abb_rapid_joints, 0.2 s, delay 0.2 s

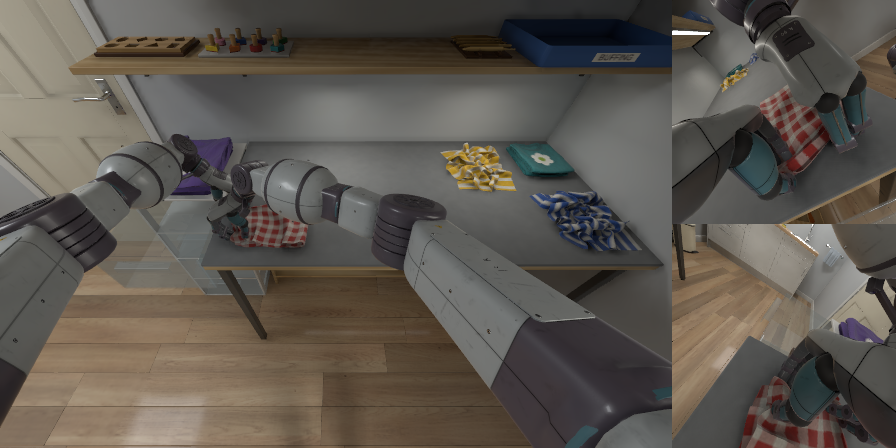R joints 80 -6 -83 52 84 -51 -36, 706 333 821, -1 -3 -100, 8 100 -3, 33, tips 20 25 153, 29 80 155, 6 77 154. L joints 81 33 -72 35 114 -78 -98, 823 350 821, -1 -3 -100, -2 100 -3, 21, tips 21 -29 153, 30 -70 155, 6 -72 154. Torso joints 523. Base. Head 0 49. Camera 159 -1 1495, 66 0 -75, 0 -100 0
T_ROB_R: MoveAbsJ [80.5,-5.9,-83.4,51.6,84.4,-51.2,-36.1], vmax, fine, tool0;
T_ROB_R: g_MoveTo 33.0;
T_ROB_R: Set_thumb [20.4,25.1,153.0];
T_ROB_R: Set_index [29.4,80.0,155.0];
T_ROB_R: Set_middle [6.2,77.0,154.1];
T_ROB_L: MoveAbsJ [80.9,33.0,-71.5,35.1,114.2,-77.9,-97.8], vmax, fine, tool0;
T_ROB_L: g_MoveTo 21.5;
T_ROB_L: Set_thumb [21.0,-28.8,153.4];
T_ROB_L: Set_index [30.0,-69.7,155.0];
T_ROB_L: Set_middle [5.6,-71.7,154.1];
Set_torso [523.1];
Set_base [0.0,0.0,0.0];
Set_head [0.0,48.8];

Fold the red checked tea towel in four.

T_ROB_R: MoveAbsJ [80.4,-5.3,-83.5,52.0,84.2,-51.3,-36.2], vmax, fine, tool0;
T_ROB_R: g_MoveTo 28.9;
T_ROB_R: Set_thumb [21.3,22.4,153.4];
T_ROB_R: Set_index [29.4,72.1,154.1];
T_ROB_R: Set_middle [6.2,70.6,154.2];
T_ROB_L: MoveAbsJ [80.7,32.5,-71.2,34.4,114.4,-77.9,-98.2], vmax, fine, tool0;
T_ROB_L: g_MoveTo 3.3;
T_ROB_L: Set_thumb [21.3,-38.8,153.5];
T_ROB_L: Set_index [30.0,-60.3,154.2];
T_ROB_L: Set_middle [5.6,-63.2,154.8];
Set_head [-0.2,48.8];
